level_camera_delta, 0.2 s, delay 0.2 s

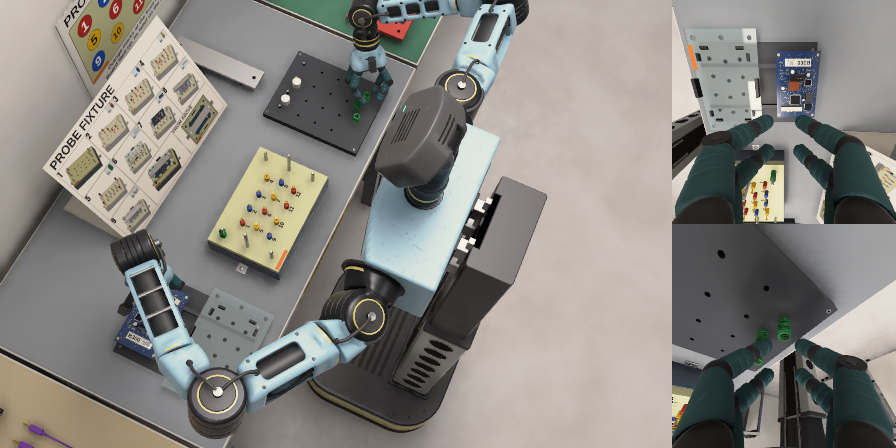R 142 1618 961, 11 91 -41, 97 0 25, 23, tips 18 -20 131, 19 19 131, -19 20 131, -19 -19 132. L -297 1493 432, 0 100 0, -90 0 43, 22, tips 19 19 131, 19 -19 131, -19 -19 131, -19 19 131. Base. Camera 1672, 4 93 36, 100 -4 0

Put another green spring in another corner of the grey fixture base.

R501519499500500500499t500499499i500500500m500500500r500500500 L500500500500500500501t500500500i500500500m500500500r500500500 B500500500
